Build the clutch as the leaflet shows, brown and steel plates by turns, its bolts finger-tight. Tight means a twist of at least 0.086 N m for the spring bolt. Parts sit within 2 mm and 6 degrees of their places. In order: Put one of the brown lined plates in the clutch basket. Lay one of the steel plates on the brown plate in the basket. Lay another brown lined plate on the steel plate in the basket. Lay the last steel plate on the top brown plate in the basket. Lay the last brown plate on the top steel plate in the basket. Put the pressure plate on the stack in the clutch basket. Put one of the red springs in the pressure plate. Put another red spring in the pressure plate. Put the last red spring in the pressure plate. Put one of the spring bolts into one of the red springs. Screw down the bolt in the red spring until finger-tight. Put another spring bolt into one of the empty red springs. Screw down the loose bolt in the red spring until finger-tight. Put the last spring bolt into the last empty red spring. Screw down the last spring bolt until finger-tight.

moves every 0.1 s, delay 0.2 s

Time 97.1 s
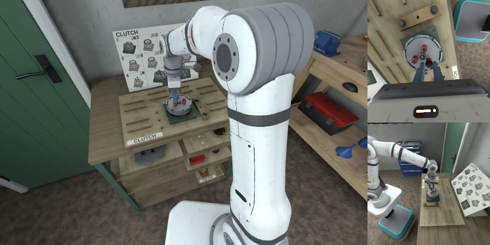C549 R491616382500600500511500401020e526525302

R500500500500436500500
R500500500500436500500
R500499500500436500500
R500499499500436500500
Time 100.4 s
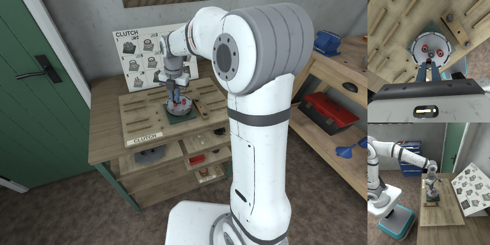C549 R491616382500600500591500459012e526525303

R500500500499561500500
R500500500500560499500
R500500500500550499500
R500500500500538500500
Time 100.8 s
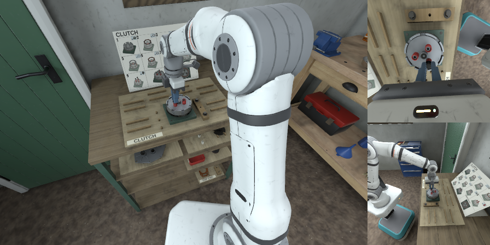C549 R491616382500600500539500408012e526525303

R500500500500522500500
hold
hold
hold
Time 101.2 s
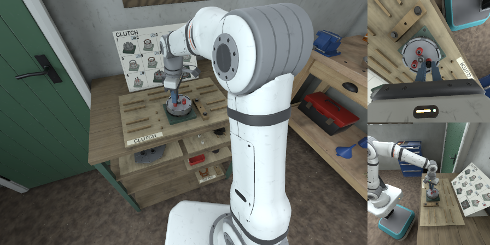C549 R491616382500600500476500403013e526525303

R500500500500500500510
R500500500500500500508
hold
hold
hold
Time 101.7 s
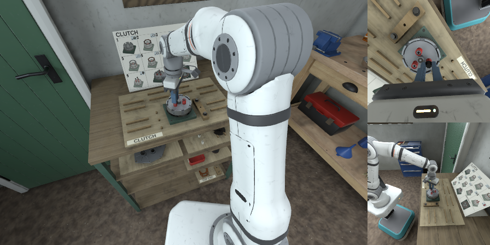C549 R492616382500600500475500403020e526525303

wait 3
R500491500
R501483501500497500500
R504482503500487501500
R508488506500476501500
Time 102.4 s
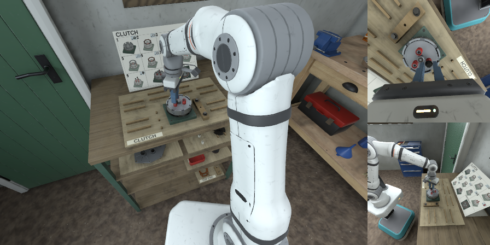C549 R492614382500600500475500403021e526525302

R512494510500464500500
R515498512500455500500
R517501513500450500500
R518503513500448500500
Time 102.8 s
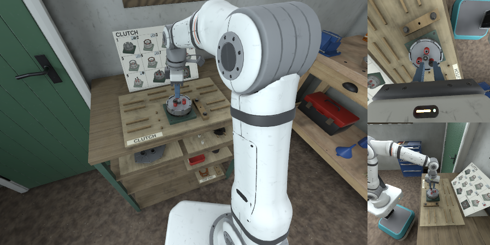C549 R495610385500600500512500401021e528525302

R517505514501448500500
R517508514501448500500
R517511514500448500500
R518512513500447500500
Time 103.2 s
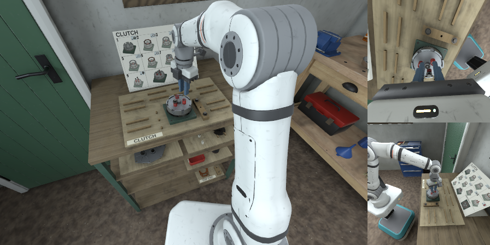C549 R502611390500600500574500432021e529526306

R517512513500447500500
R517513513500448500500
R517513513500448500500
R517513513501448500500
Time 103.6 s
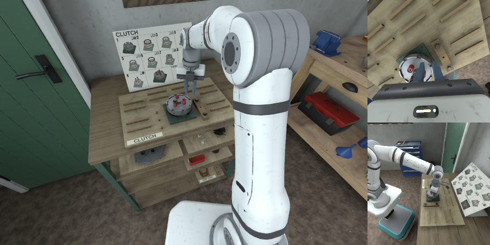C549 R509616396500600500600500498021e531528310

R516513512501452500500
R514513511500458500500
R510517507500471500500
R505520504500484500500
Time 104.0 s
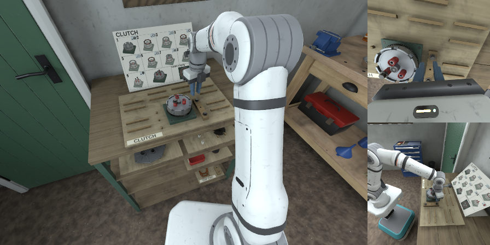C549 R515622401500600500579500561021e533531315

R501515501
R500508500
hold
hold
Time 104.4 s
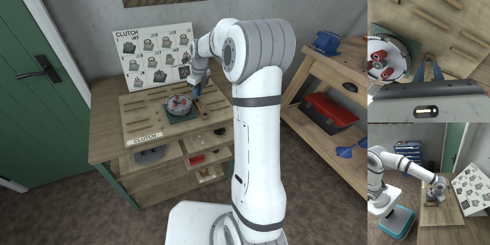C549 R517628403500600500565500576021e533533319

hold
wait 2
R500507500
R500514500500501500500
R500513500
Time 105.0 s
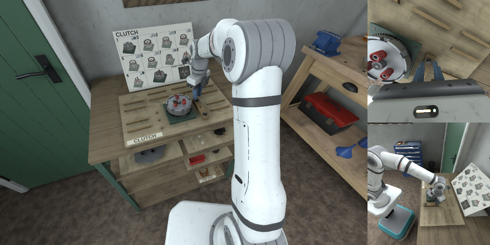C549 R517628403500600500565500576021e533533319

R500506500
hold
hold
R500500500500500500479
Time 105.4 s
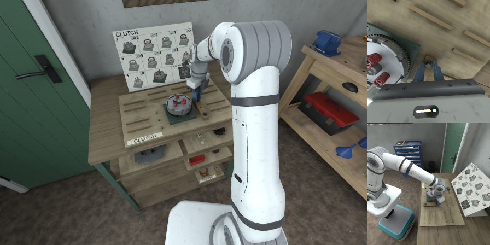C549 R517632403500600500565500576021e533534320

hold
hold
hold
hold
hold
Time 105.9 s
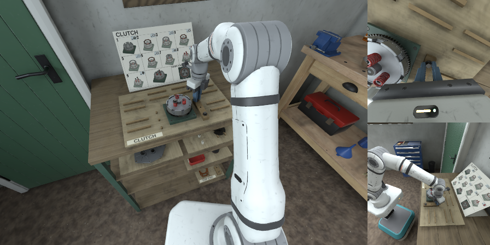C549 R517633403500600500565500576013e533534320

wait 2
R500489500
R499479500500498500500
R495471498500488500500
R490471495500474500500
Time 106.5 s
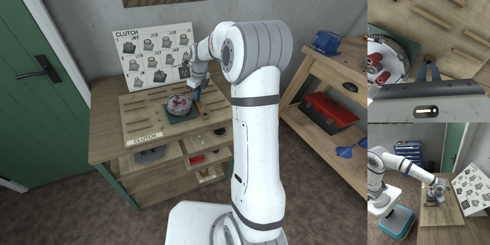C549 R517630403500600500565500576012e533534320

R484472493500460500500
R480473492500450500500
R478474491500446501500
R478475491500445501500
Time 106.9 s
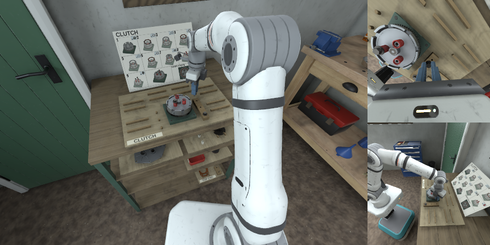C549 R512619401500600500531500595012e532531316

R479476491500444501500
R479479491500444500500
R479486490500444500500
R479491491501445500500
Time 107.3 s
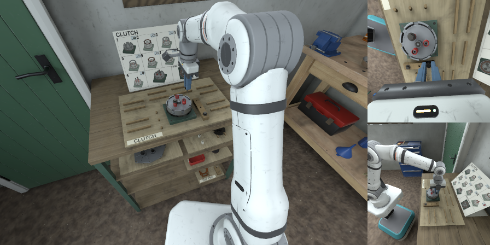C549 R505610397500600500465500594012e530529311

R480496491500450501500
R483500493500456501500
R488509495500469501500
R493515497500482500500
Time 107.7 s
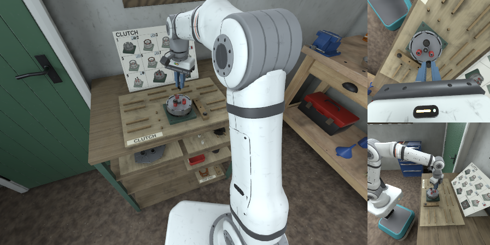C549 R496606393500600500408500539012e527528308

R497514498500492500500
R499507500
R501501500
hold
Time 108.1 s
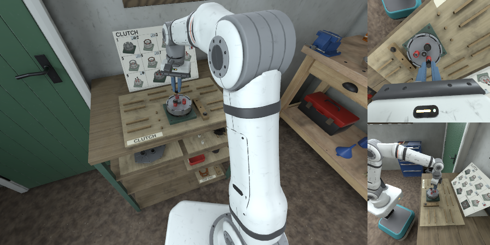C549 R493611392500600500401500515012e526528309

R500500500
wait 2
R500505500
R500509500
R500512500
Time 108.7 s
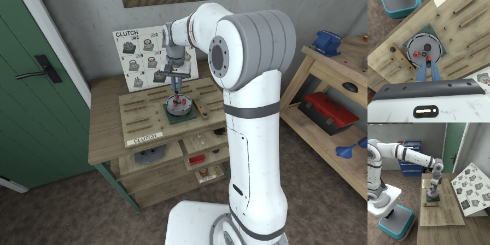C549 R493611392500600500401500515012e526528309

R500510500
R500507500
hold
R500502500
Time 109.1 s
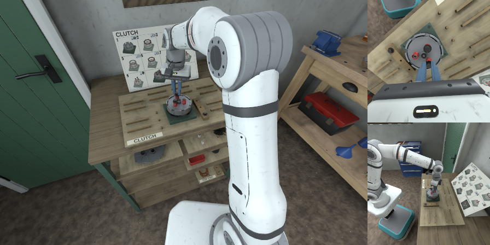C549 R493614392500600500401500515012e525529310

hold
hold
R500501500500512500500
R500500500500526500500
R500500500500544499500
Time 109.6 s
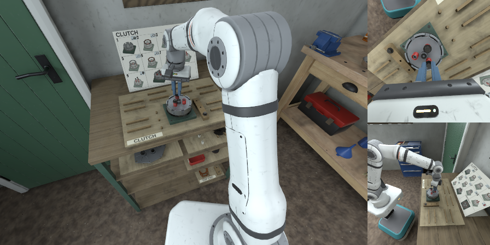C549 R493615392500600500401500516012e525529310

R500500500500555499500
R500500500500562500500
R500500500500563500500
R500500500500564500500
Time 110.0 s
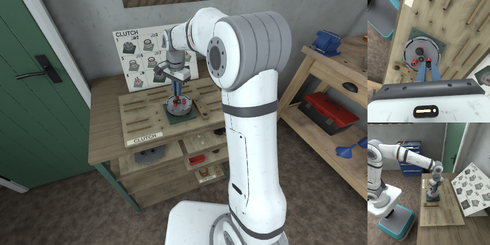C549 R493615392500600500429500571012e525529310

R499500500499564500500
R499500500499564500500
R500500500500563500500
R500500500500563500500
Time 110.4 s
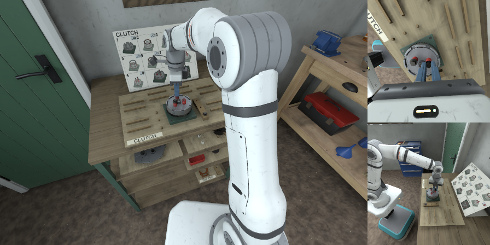C549 R493615392500600500509500600012e525529310

R500500500500563500500
R500500500500564500500
R500500500500564500500
R500500500500564500500
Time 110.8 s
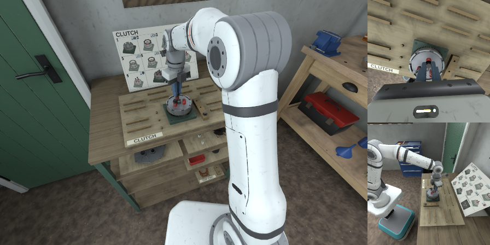C549 R493615392500600500582500557012e525529310

R500500500499563500500
R500500500499563500500
R500500500499563500500
R500500500500564499500
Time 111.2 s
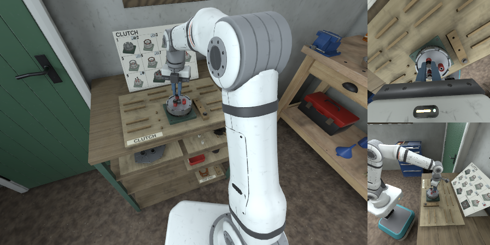C549 R493616392500600500599500485012e525529310

R500500500500564499500
R500500500500564499500
R500500500500563500500
R500501500500563500500
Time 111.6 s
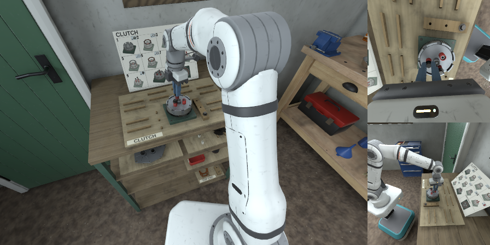C549 R493616392500600500542500409012e525529310

R500501500500561500500
R500500500500552500500
R500500500500539500510
R500500500500522500508
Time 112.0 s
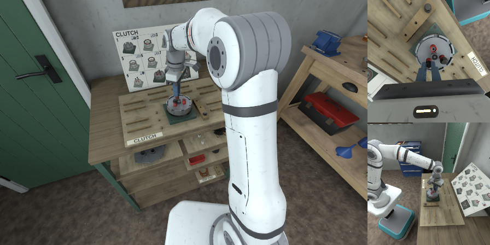C549 R493616392500600500469500405012e525529310

hold
hold
R500500500500498500500
R500499500500488500500
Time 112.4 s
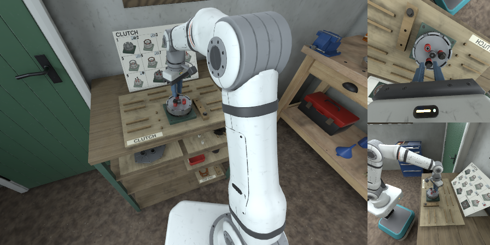C549 R493616392500600500437500422020e525529310

R500498500500474500500
R500498500500457500500
R500498500500445500500
R500499500500438500500
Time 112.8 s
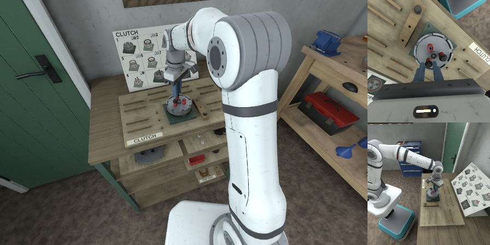C549 R493615392500600500456500410020e525529310

R500500500500437500500
R500500500500437500500
R500500500500437500500
R500500500500436501500
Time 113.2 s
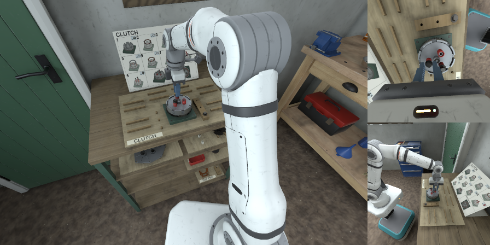C549 R493615392500600500538500407020e525529310

R500500500500436501500
R500500500500436500500
R500499499500437500500
R500499499500437500500
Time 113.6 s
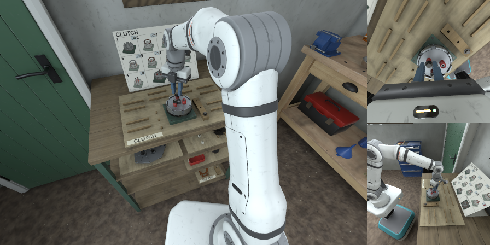C549 R493615392500600500591500459020e525529310

R500500500500437500500
R500500500500436500500
R500500500500436500500
R500500500500436501500
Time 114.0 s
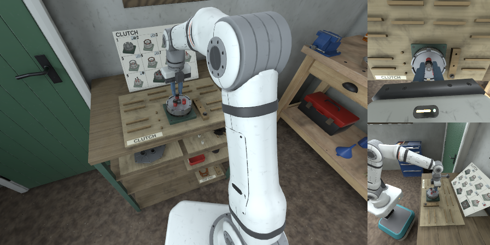C549 R493615392500600500585500553020e525529310

R500500500500437501500
R500500500500437500500
R500499500500436500500
R500499500500436500500
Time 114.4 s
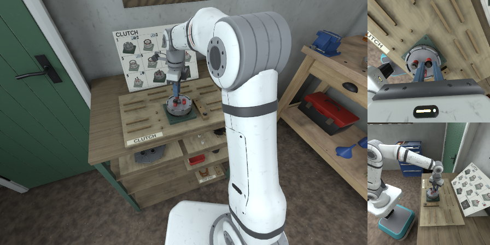C549 R493615392500600500514500599020e525529310

R500500500500437501500
R500501500500437501500
R500502500501438500500
R500502500501448500500
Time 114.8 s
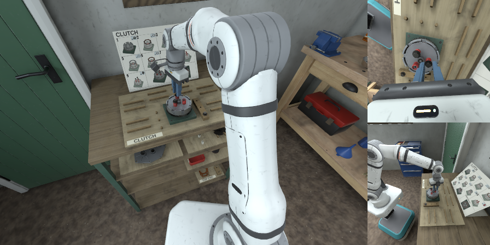C549 R493615392500600500433500574020e525529310

R500500499500462500480
R500499499500479500500
R500500500
R500500500
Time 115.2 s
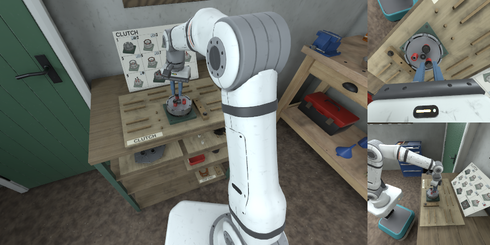C549 R493616392500600500402500519020e525529310

hold
hold
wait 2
R500500500500512500500
R500500500500526500500
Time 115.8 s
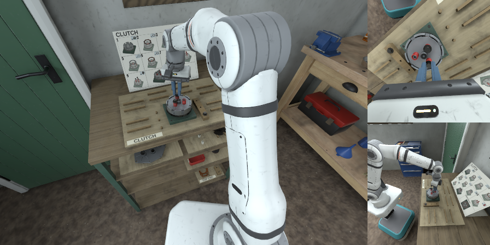C549 R493616392500600500401500516012e525529310

R500500500500543500500
R500500500500555500500
R500500500500562500500
R500500500500563500500
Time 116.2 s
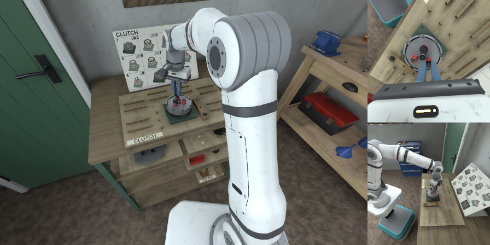C549 R493616392500600500411500546012e525529310

R500500500500563500500
R500500500500564500500
R500500500500564500500
R500500500500564500500
